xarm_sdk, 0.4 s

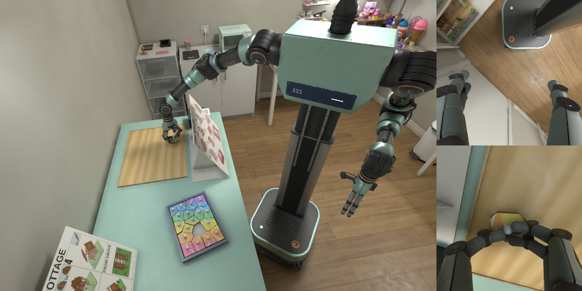R 187 -722 26, 0 0 -100, 91 -41 0, 5, tips 0 -14 129, 12 11 131, -12 6 129. L 173 242 85, 0 -3 -100, -100 7 0, 126, tips 0 75 145, 12 -74 147, -12 -74 147. Base. Camera 891 80 930, -60 -41 -69, -52 85 -5
right.set_servo_cartesian([187.3, -721.9, 26.3, -179.9, 0.0, 65.7])
right.set_gripper_position(33)
right.move_thumb(0.0, -13.8, 129.2)
right.move_index(11.5, 10.6, 131.2)
right.move_middle(-11.5, 5.6, 128.9)
left.set_servo_cartesian([173.2, 242.3, 85.0, 179.9, -1.8, -93.8])
left.set_gripper_position(850)
left.move_thumb(0.0, 75.1, 145.4)
left.move_index(11.5, -74.1, 146.5)
left.move_middle(-11.5, -74.1, 146.5)
base.move(0.0, 0.0, 0.0)

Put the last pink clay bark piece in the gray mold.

right.set_servo_cartesian([239.9, -695.0, 64.8, -180.0, 0.0, 54.8])
right.set_gripper_position(0)
right.move_thumb(0.0, -11.2, 127.0)
right.move_index(11.5, 5.4, 128.8)
right.move_middle(-11.5, 5.7, 128.9)
left.set_servo_cartesian([173.0, 242.3, 85.0, 179.9, -1.8, -93.9])
